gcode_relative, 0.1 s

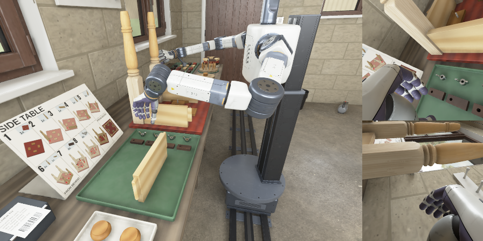R 686 -287 1000, 85 21 -47, 8 85 52, 60, tips 15 9 124, 21 84 126, 4 84 126, -13 85 121, -27 87 109. L 582 405 925, 9 0 -100, -65 76 -6, 36, tips 15 -21 124, 21 -72 125, 4 -72 125, -12 -73 122, -27 -75 109. Base. Camera 382 1086 1284, 9 -88 -47, -100 -9 -3

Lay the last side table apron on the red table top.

T2 G91 G1 X0.4 Y15.9 Z1.0 A-0.1 B0.8 C3.5 S35.6
